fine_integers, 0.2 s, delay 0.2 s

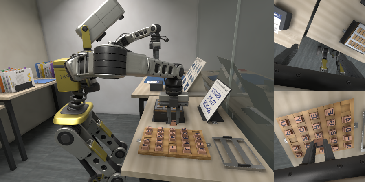R 432 -285 865, 0 0 -100, 97 -23 0, 21. L 447 276 1067, 0 0 -100, 0 -100 0, 110. Base. Camera 274 -892 1183, 2 96 -28, 100 -3 -5
43220,-28537,86484,24592,19517,-43,2069,44663,27575,106714,31413,9,-2,11000,0,0,0

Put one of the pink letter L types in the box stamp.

46020,-19565,87547,24612,19521,-36,0,44658,27579,106717,31409,6,1,11000,-15,3,-3
